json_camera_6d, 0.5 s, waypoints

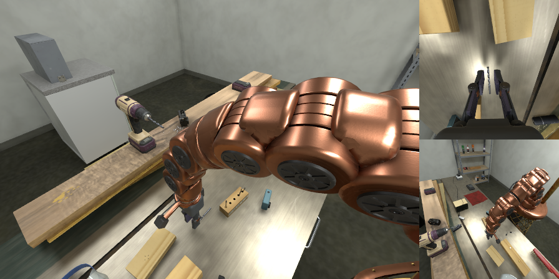R -55 251 607, 2 77 64, -76 -40 51, 20. Camera 624, -2 -77 -64
{"arm": {"position": [-0.055, 0.251, 0.607], "rotation": [-0.650, 0.495, -0.577, -0.760, -0.402, 0.511], "gripper": 0.020}}

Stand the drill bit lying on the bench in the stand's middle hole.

{"arm": {"position": [-0.053, 0.278, 0.626], "rotation": [-0.642, 0.498, -0.582, -0.766, -0.397, 0.505], "gripper": 0.014}}
